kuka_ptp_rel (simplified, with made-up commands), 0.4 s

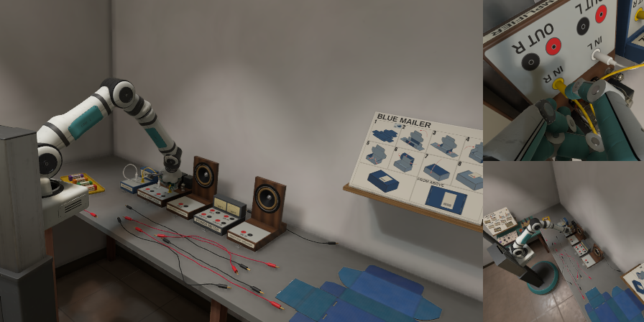R joints 17 51 90 65 31 -67, 742 -92 91, 49 33 -81, 87 -17 46, 27, tips 0 23 110, 16 -5 147, -16 -18 81, -10 13 147, -16 -5 147. Torso joints 704. Base. Camera -771 -934 787, 91 29 -30, 33 -94 9

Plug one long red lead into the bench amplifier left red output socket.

PTP_REL {A1 0.26, A2 -5.23, A3 5.46, A4 -9.59, A5 2.33, A6 22.48}
GRIP(27.9)
